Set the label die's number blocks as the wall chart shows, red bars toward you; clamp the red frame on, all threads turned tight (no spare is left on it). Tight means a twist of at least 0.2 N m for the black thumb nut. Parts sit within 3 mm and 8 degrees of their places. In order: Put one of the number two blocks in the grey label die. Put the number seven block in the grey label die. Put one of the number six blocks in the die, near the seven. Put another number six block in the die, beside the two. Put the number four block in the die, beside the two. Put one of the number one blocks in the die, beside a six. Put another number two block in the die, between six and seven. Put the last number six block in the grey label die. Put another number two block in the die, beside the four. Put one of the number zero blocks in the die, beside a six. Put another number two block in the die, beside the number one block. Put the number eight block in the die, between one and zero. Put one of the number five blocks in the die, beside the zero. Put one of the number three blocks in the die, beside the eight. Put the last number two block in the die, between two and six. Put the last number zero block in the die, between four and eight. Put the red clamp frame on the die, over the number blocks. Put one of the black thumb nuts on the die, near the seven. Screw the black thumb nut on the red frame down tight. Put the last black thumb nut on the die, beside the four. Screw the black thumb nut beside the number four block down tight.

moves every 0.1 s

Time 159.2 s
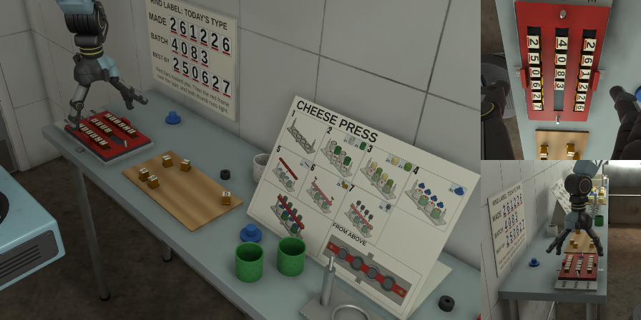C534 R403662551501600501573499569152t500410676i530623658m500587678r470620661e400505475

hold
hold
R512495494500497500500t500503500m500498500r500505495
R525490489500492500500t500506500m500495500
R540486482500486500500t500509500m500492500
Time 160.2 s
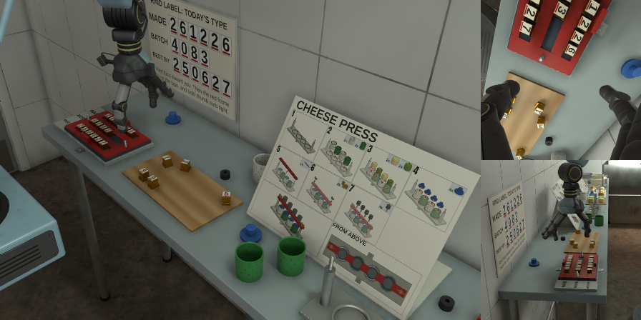C534 R435654536501600502536498593120t500426676i530625657m500569679r470619662e420498459

R556501470499477500500t500506500m500489500
R557503468500480500500t500507500m500489500
R558504465500483500500t500508500m500489500
R558505464500486500500t500509500m500489500
R558508465500488500500t500509500m500489500
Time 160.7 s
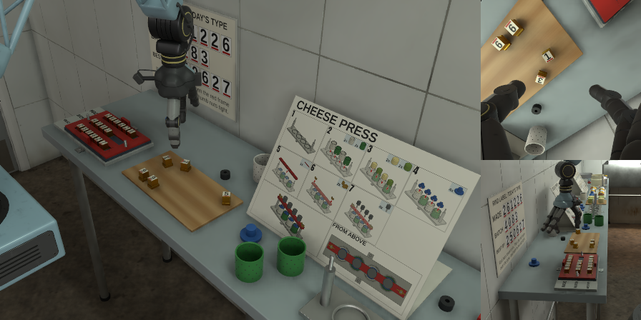C534 R465656519500600502502498600094t500435676i530625657m500553678r470619662e437498447

R557512466500489500500t500509500m500489500
R553518470500490500500t500509500m500488500e537513484
R547523475500491500500t500509500m500488500e536517489
R534524483500494499500t500509500m500488500e529517496
R520522491500496499500t500509499m500494499e519515502
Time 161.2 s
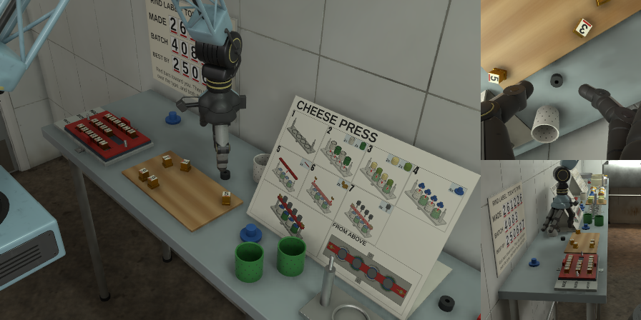C534 R490665504499600502484498599065t500447676i530625657m500536679r470619662e456506440

R509515497t500510499m500494499
R503507499t500511500m500497500
Rt500512500
Rt500512500
Rt500503499m500493498r500505496
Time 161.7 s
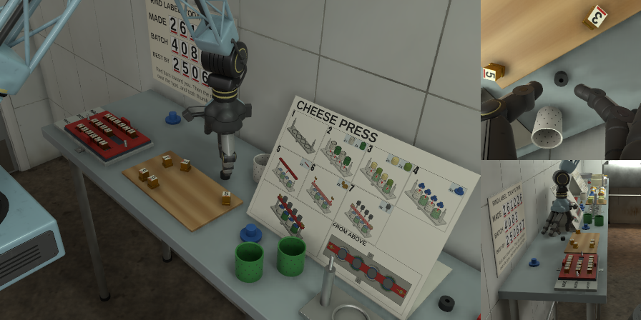C534 R493669503500600502483498598045t500462676i530625657m500531678r470619662e458508441

Rt500501500m500499500r500505495
R499501500t500502500
R500504501t500503500m500498500
R500506501t500511497i500497503m500485495r500501499
R500506501t500501500i500500499m500502500r500505495
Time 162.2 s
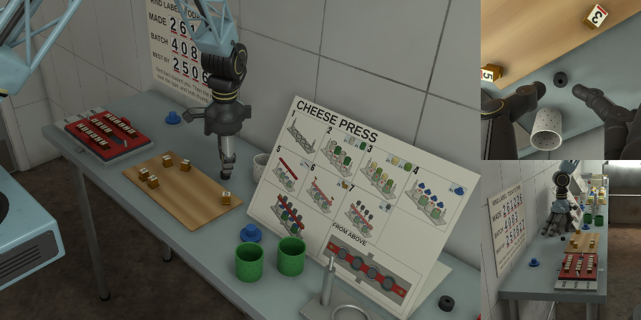C534 R493671504500600502483498598035t500467675i530624657m500525677r470619662e459509442

R500506500t500501500i500500499m500503500
R500506500500499500500i500502498m500510503
R500506500
R500506500t500500501
R500505500m500501500
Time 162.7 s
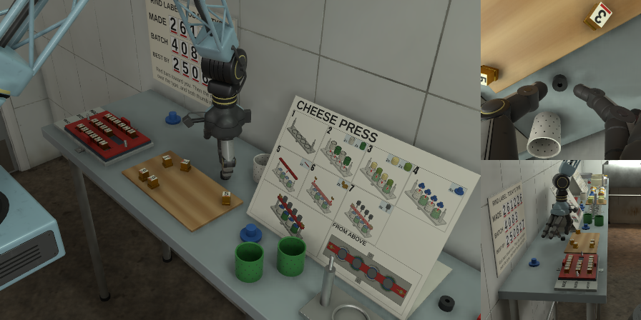C534 R493674504500600502482498598038t500468675i530625656m500529678r470619662e460511443

R500505500
R500506500
R500506500
R500506500
R500506500
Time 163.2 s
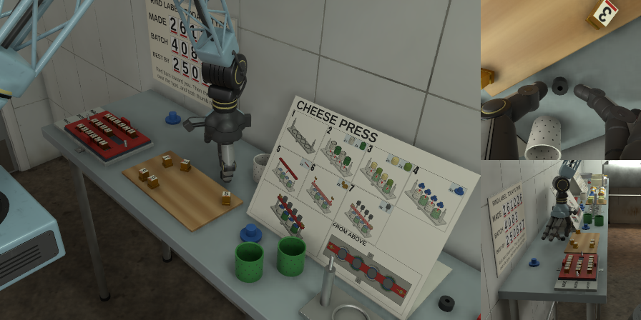C534 R493677504500600502482498598039t500468676i530625657m500530678r470619662e461512445

R500506500
R500506500
R500504500
R500500500
hold
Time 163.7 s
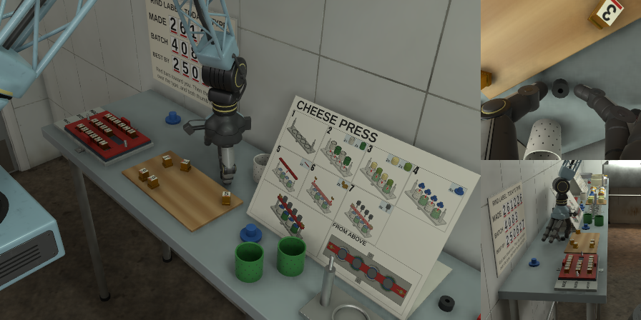C534 R493679504500600501482499598039t500468676i530625657m500530678r470619662e462514446

hold
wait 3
Rt500502500m500498500
Rt500505500m500495500
Rt500509500m500491500
Rt500511500m500489500
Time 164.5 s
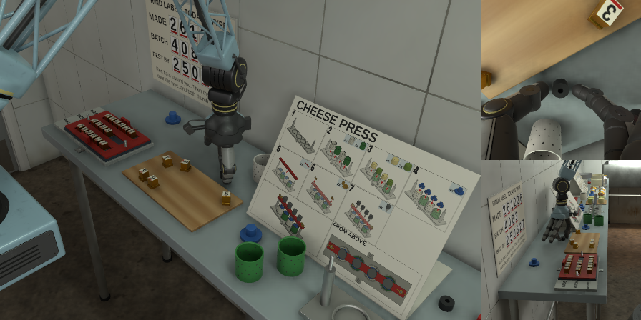C534 R493679504500600502482498598031t500472676i530625657m500526678r470619662e462513446

Rt500504499i500499501m500495499r500505495
Rt500512496i500495505m500482493r500503497
Rt500521491i500493506m500468485r500499500
Rt500526488i500493506m500461479r500496503
R499498500i500492506m500462480r500495504
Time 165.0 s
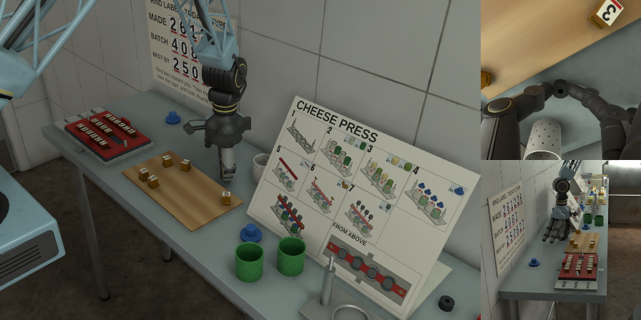C534 R493679504500600502482498598020t500477675i530619662m500520677r470614666e462514446

R498487501500501500500t500526489i500492506m500462480r500496503
R495476502500504500500i500492506
R483471507500511500500i500492505m500461480r500498501
R469472514500518500500i500492505
R454474520499523500500i500493504r500498501
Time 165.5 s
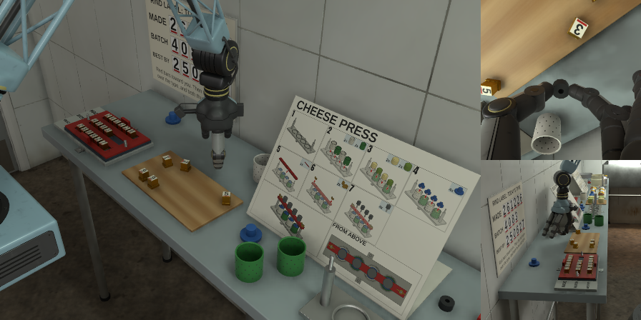C534 R486668507500600502497498600020t500478675i530607670m500520677r470608670e452506445

R445476523499525500500i500493504r500496502
R440480524500523500500i500494503r500495503
R438483525500519500500i500495502r500495503
R437485524500516500500i500496502r500495503
R437488524499515500500i500496502
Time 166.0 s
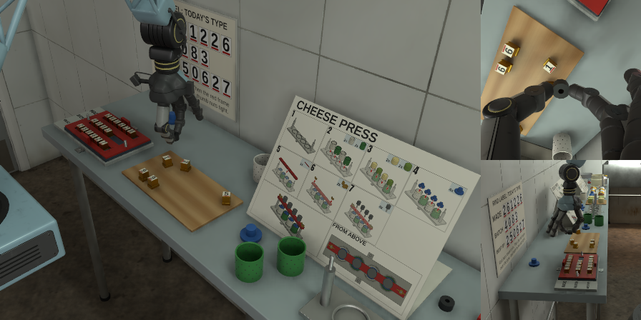C534 R455658520501600502535498594020t500478675i530598675m500520677r470602673e428497452

R440493522499517501500
R443497521500519501500
R447505518500522501500
R451514515500524500500
R466521510500518500500
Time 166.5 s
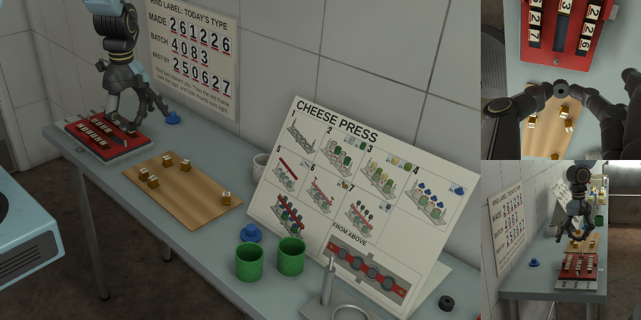C534 R428657529501600501563499578020t500478675i530596676m500520677r470601674e410497461

R482522505501509500500
R495516500
hold
R500501500500500500500
R500499500
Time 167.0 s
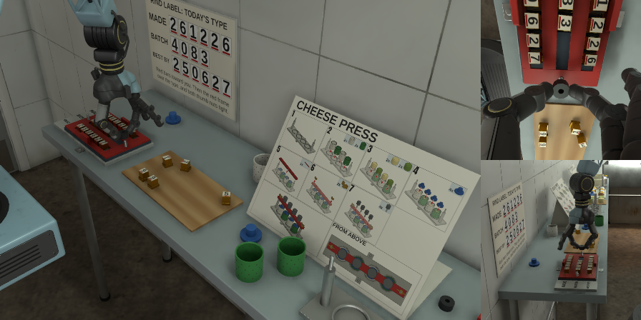C534 R421665532501600501572498569020t500478675i530596676m500520677r470600674e408500467

hold
hold
R500501500
R500504501
R500506502
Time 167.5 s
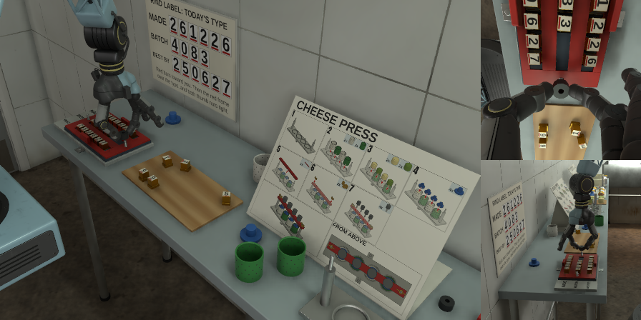C534 R421666532501600501572498569020t500478675i530596676m500520677r470600674e408500467

R501505501
R501504499
R501504498
R501505499
R500505500
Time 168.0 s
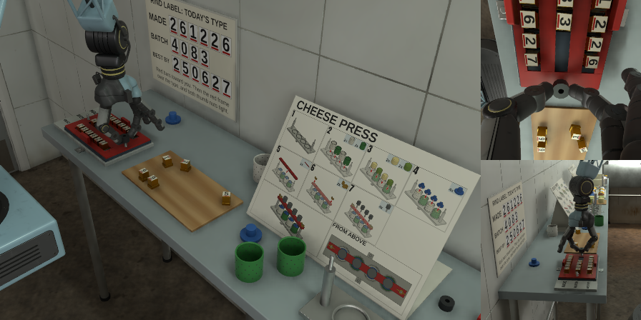C534 R422668532502600501572498569020t500478675i530596676m500520677r470600674e408502469

R500505500
R500505500
R500506500
R500506500
R500504500
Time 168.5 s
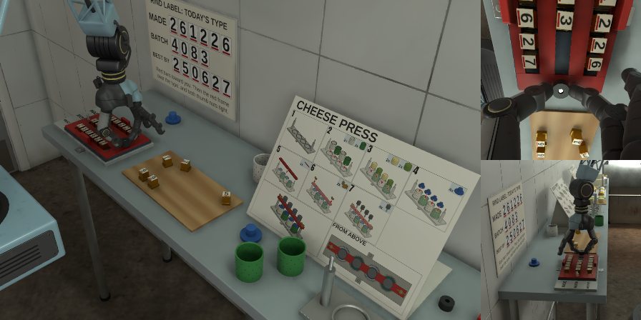C534 R422671532501600501572498569020t500477675i530596676m500520677r470600674e409503471

hold
R500500500
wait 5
R500500501t500517494i500499500m500473489
Rt500504499i500499500m500493498
Rt500499500i500501500m500500501
Ri500501500m500501500
Rt500500499
Rt500500499m500501499
Rt500497499m500503499
Rt500497500m500504500
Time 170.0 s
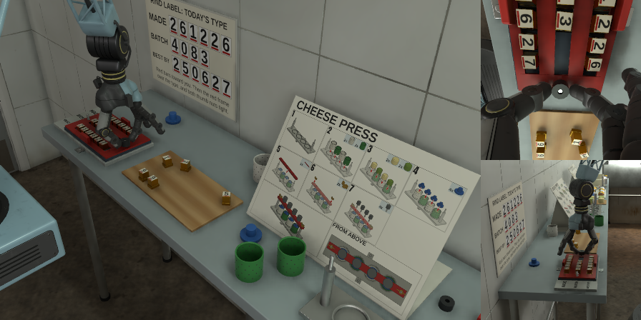C534 R422671532502600501572498569025t500474675i530596676m500523678r470600674e409504471

Rt500497500m500503500
Ri500507497r500506497
R499500501i500516491m500502501r500513491
R496501504499501501500t500499501i500520487r500513492
R492502505i500517488r500508494
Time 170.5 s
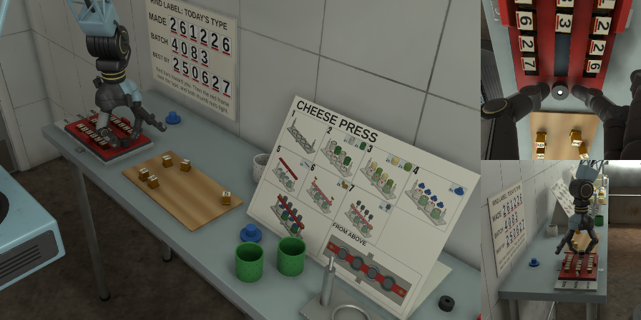C534 R421671533501600501573499569032t500471675i530609669m500527678r470609670e409504472

R486501500499500501500i500512491r500515488
R486500494i500509493
R498499489i500506495
R511500486r500507493
R515501481m500496499
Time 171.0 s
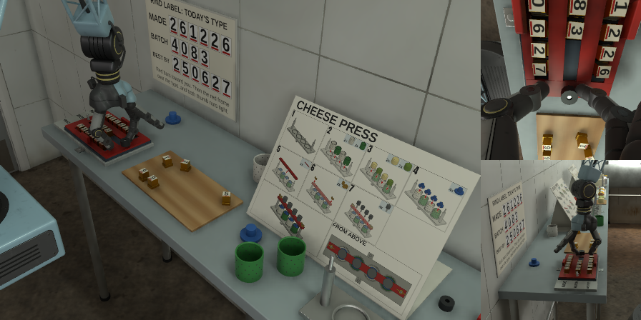C534 R417672531500600500572499569039t500471676i530624658m500532679r470621660e408503471

R516500483i500501499m500493498
R522500501m500491498r500503497
R524500520m500491498r500503497
R509501523i500502498m500498500r500503497
R491500518m500501500r500503497
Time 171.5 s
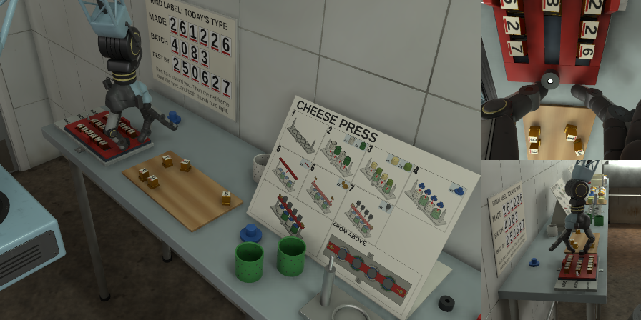C534 R428672531500600500573500569034t500468676i530623659m500525678r470619662e413505472

R485499521r500503497
R485500519t500507498i500503497r500503497
R480500499t500510498r500503497
R478500480t500510498
R491499477t500504499r500505496
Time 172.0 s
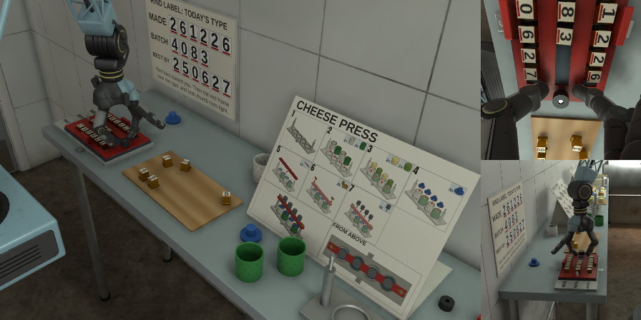C534 R417672533500600500573500569033t500471676i530622659m500527678r470615665e407504473

R508499482t500499500
R515501480
R516500483m500493499r500505496
R521500502m500492499r500505496
R523500520m500492499r500504496
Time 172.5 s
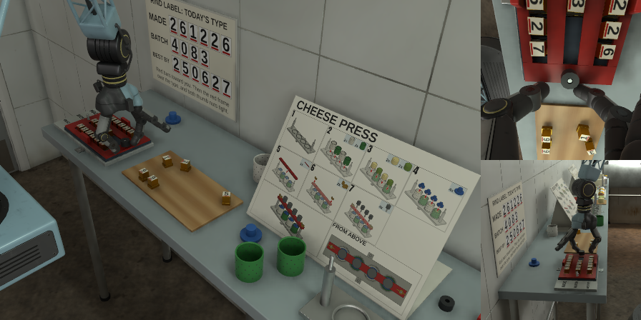C534 R424672527500600500573499569034t500471676i530622659m500528678r470622659e411503470

R509501523m500499500
R492500518m500501500r500503497
R485499521r500503497
R484501518t500507499
R479500499t500510498
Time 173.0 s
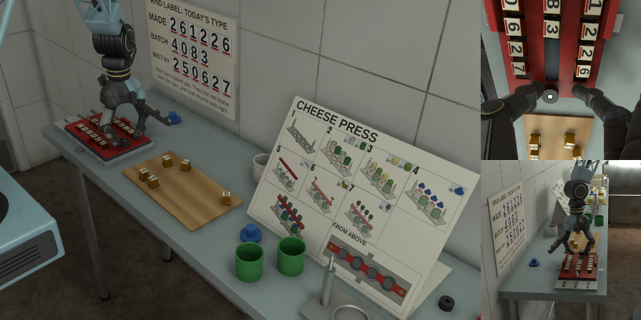C534 R422672537500600499572500569040t500464677i530622659m500527678r470621660e410506474

R477500480t500510498
R491499477t500504499r500503497
R509500482t500500501
R516501480
R516500483t500498501m500493499r500503497
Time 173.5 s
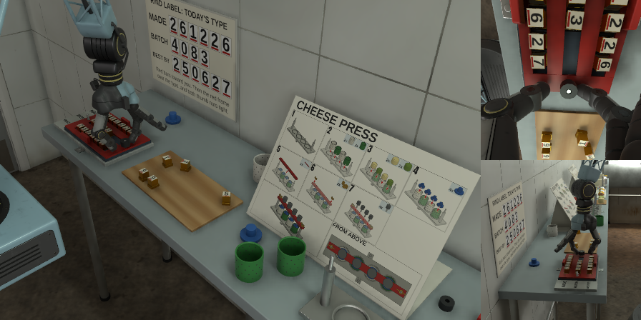C534 R420672528500600500573499569039t500471676i530622659m500534679r470620661e409503470

R521500502t500499500m500492499
R523500521m500493499r500503497
R509500523m500499500r500503497
R491500517m500501500r500506494
R484499520t500504499
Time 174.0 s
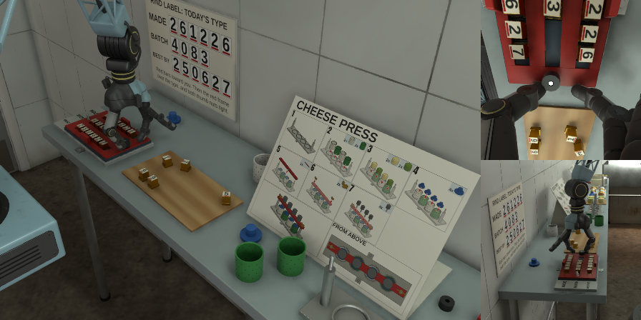C534 R427672532500600499572501569037t500465677i530622659m500526678r470618663e412505472

R484500519t500507499
R480500500t500510498
R478500480t500509498
R491499476t500504499
R508499482t500499500
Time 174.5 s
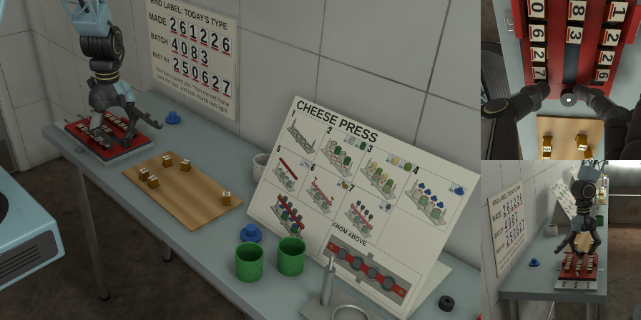C534 R417672532501600500573499569036t500472675i530622659m500531679r470619662e406503472

R515501481
R516500483m500493498
R521500502m500491498
R523500520m500492498
R509501523m500499500
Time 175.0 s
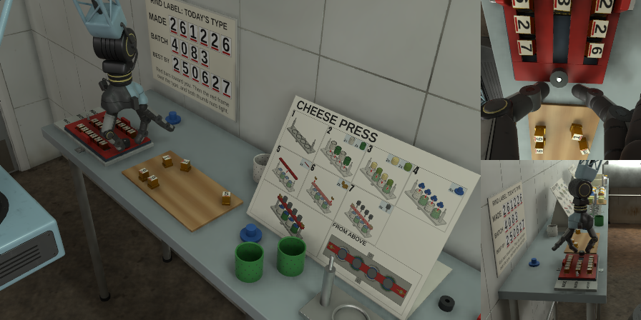C534 R426672529500600500573500569033t500471676i530622659m500527678r470619662e412504471

R491500518
R485500521m500502501
R484501518t500507499
R480500499t500510498
R478499480t500510498
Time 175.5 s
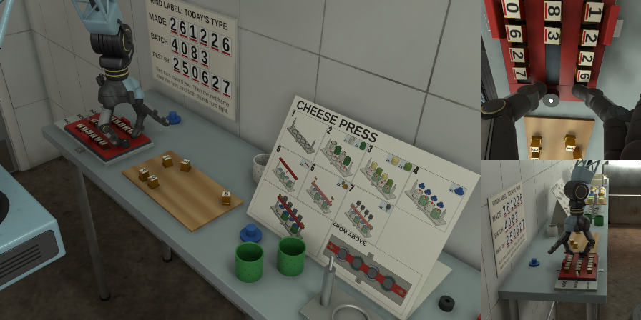C534 R420672536500600499573500569035t500468676i530622659m500527678r470619662e408506474

R491499477t500504499
R508500482t500500501
R515501480t500498501
R516500483m500493498
R521500502t500499500m500491498
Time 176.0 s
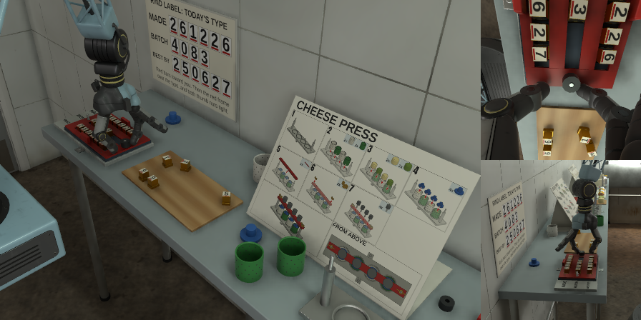C534 R422672526500600500573499569037t500471676i530622659m500532679r470619662e409502469

R523500520m500492498
R509501523m500499500
R491500518e498506508
R485499521m500502500
R488501518t500507498m500502500
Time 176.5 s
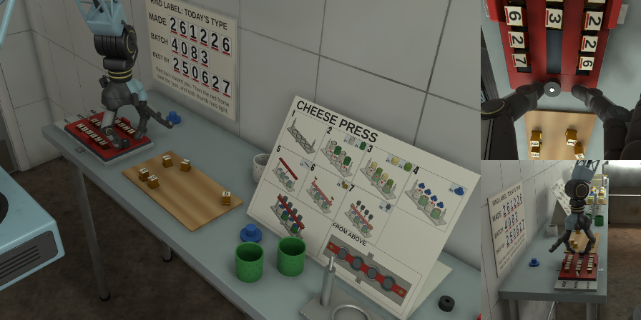C534 R424672535500600499572501569040t500463677i530622659m500526678r470619662e411506473

R494500499t500510498
R497500482t500510498
R499499483t500508498
Rt500505499
Rt500499500
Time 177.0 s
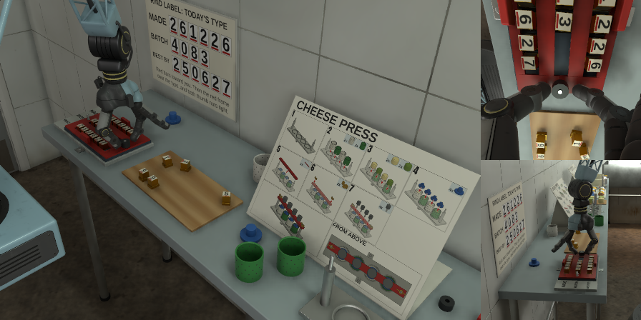C534 R422672532500600500573500569031t500473675i530622659m500528678r470619662e410504472

Rt500497501
R500500500
R497500503
R492500504
R485500500
R485500494
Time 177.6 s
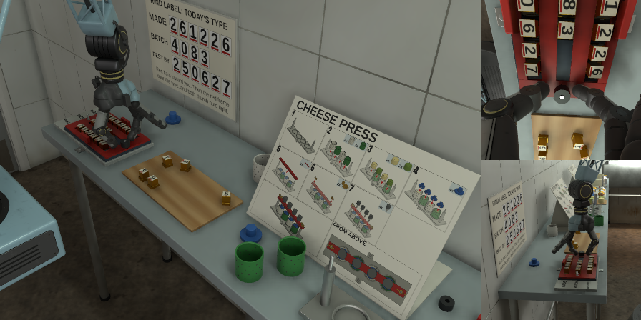C534 R418672533500600500573500569033t500471676i530622659m500528678r470619662e408504472

R498499489
R511499486
R516500481m500495499
R516500483m500491499
R521500502m500490499
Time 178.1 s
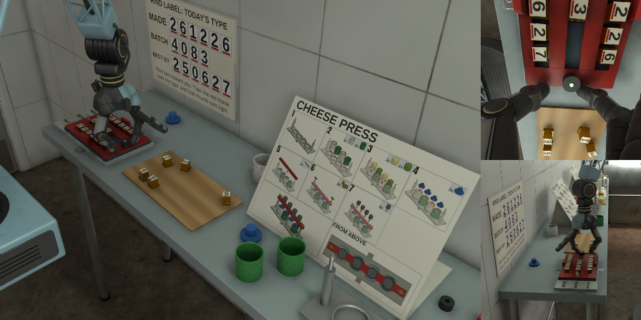C534 R421672527500600500573500569040t500471676i530622659m500534679r470619662e410502469

R523500520m500491499
R509501523m500499500
R492500518m500502500
R485499521
R484500519t500506499
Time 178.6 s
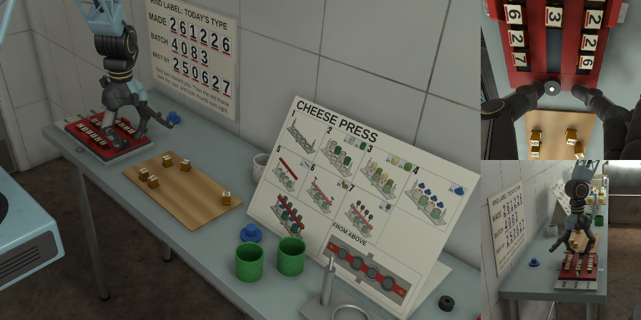C534 R424672535500600499572501569040t500463677i530622659m500527678r470619662e411506473

R479500500t500510498
R478499480t500510498
R491499476t500504499
R509500482t500499500
R516501480
